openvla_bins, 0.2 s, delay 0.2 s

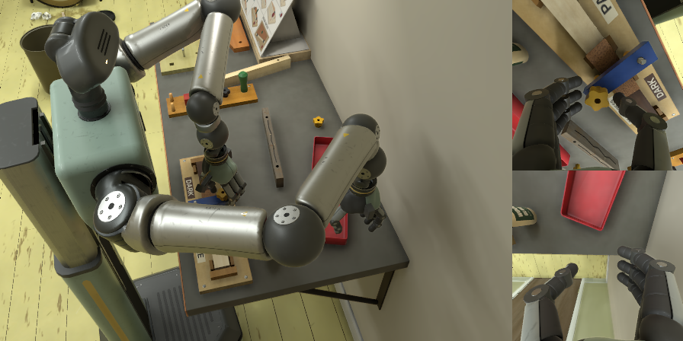R 237 130 1153, 4 64 77, 95 -26 17, 60, tips 0 -39 145, 23 38 147, 0 38 147, -23 38 147. L -92 62 1309, 5 65 76, -84 -38 38, 47, tips 0 33 145, 23 -31 146, 0 -32 147, -23 -31 146. Base. Camera 1132, -5 -65 -76

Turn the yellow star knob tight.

128 128 128 128 128 128 122 128 128 128 128 128 128 128 128 128 128 128 128 128 128 129 128 130 130 42 128 122 128 128 133 128 128 134 128 128 133 128 128 128 128
